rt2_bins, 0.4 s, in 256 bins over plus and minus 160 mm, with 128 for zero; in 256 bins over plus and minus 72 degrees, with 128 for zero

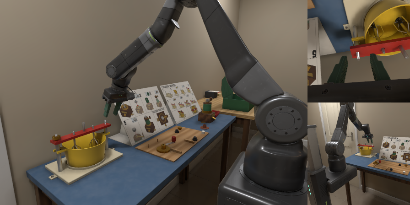R 688 53 208, 43 3 -90, 5 100 6, 42. Base. Camera 33 582 434, 60 -77 -21, -79 -61 0

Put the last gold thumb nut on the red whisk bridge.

0 115 47 115 98 130 169 157 128 128 128
